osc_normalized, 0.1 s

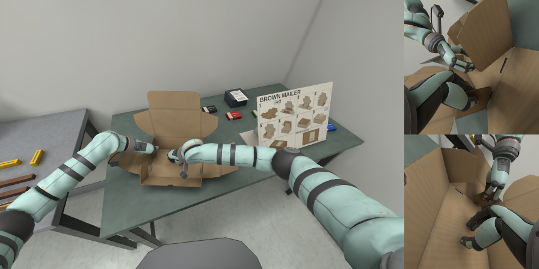R 486 69 16, 13 -2 -99, 58 81 6, 23, tips 12 22 104, 18 58 105, 3 58 106. L 542 175 48, 54 -8 -84, 15 99 0, 0, tips 11 -33 104, 18 -42 105, 2 -42 104. Base. Head -5 42. Camera 122 -8 593, 67 -7 -73, -10 -100 1

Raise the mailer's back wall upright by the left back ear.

[0.011, 0.001, 0.110, 0.000, 0.001, 0.042, 0.43, 0.003, -0.005, 0.006, 0.000, 0.000, 0.000, 0.000, 0.000, 0.000, -0.002, 0.001, -0.007, 0.004, 0.020, -0.001, 0.99, 0.000, 0.000, 0.000, 0.000, 0.000, 0.000, 0.000, 0.000, 0.000, 0.000, 0.000, 0.000, 0.000, 0.000]
